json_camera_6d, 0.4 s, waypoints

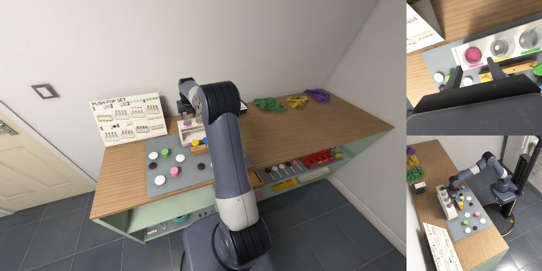R -91 -113 828, -8 49 87, 95 -21 21, 59. Base. Head -17 46. Camera 743, 0 -70 -72
{"arm": {"position": [-0.091, -0.113, 0.828], "rotation": [-0.287, -0.844, 0.454, 0.954, -0.210, 0.211], "gripper": 0.059}, "base": [0.000, 0.000, 0.000], "head": [-0.289, 0.797]}

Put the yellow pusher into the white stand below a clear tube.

{"arm": {"position": [-0.055, -0.018, 0.807], "rotation": [-0.286, -0.843, 0.455, 0.955, -0.210, 0.211], "gripper": 0.059}, "base": [0.000, 0.000, 0.000], "head": [-0.288, 0.797]}
